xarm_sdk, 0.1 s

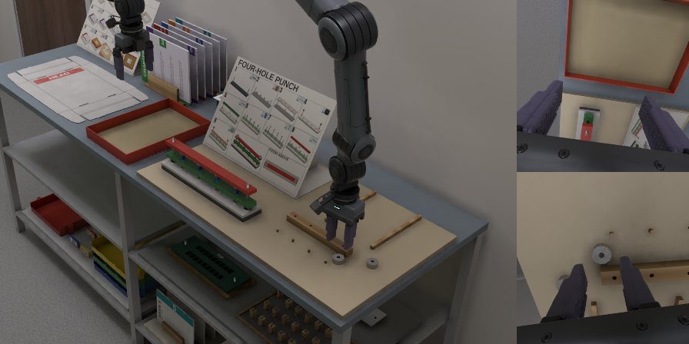R 75 -537 87, 0 0 -100, -11 99 0, 42. L 40 291 266, 0 0 -100, 100 0 0, 94. Base. Camera -1023 -1422 1145, 58 62 -53, 74 -67 2
right.set_servo_cartesian([75.5, -536.7, 86.6, -179.9, -0.1, -173.7])
right.set_gripper_position(376)
left.set_servo_cartesian([40.1, 291.3, 265.8, 179.9, 0.0, 89.9])
left.set_gripper_position(850)
base.move(0.0, 0.0, 0.0)

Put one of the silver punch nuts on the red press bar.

right.set_servo_cartesian([75.7, -537.2, 86.9, -180.1, 0.0, -173.5])
left.set_servo_cartesian([40.4, 290.9, 265.8, 179.9, 0.1, 89.9])
base.move(0.0, 0.1, 0.0)
